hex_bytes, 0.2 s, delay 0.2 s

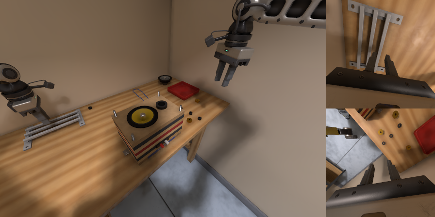R 228 189 395, 0 100 0, -23 0 97, 37. L -514 345 333, 0 100 0, 65 0 -76, 25. Base. Head 0 40. Camera 1304, 0 64 77, 100 0 0

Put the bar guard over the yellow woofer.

800800800800800800AAD8047F5908800800800C66800800800800800
